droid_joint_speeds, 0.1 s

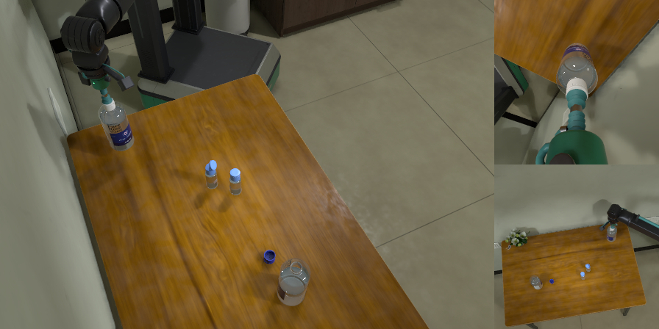R joints 83 95 195 218 0 -95 -83, 160 -883 216, 0 0 -100, 0 -100 0, 0. Torso joints 526. Camera 730 -1470 1023, -20 54 -82, 94 35 0

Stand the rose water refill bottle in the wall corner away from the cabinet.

[0.15, -0.13, -0.014, -0.015, 0.00, 0.13, -0.15, 1.00, 0.000]
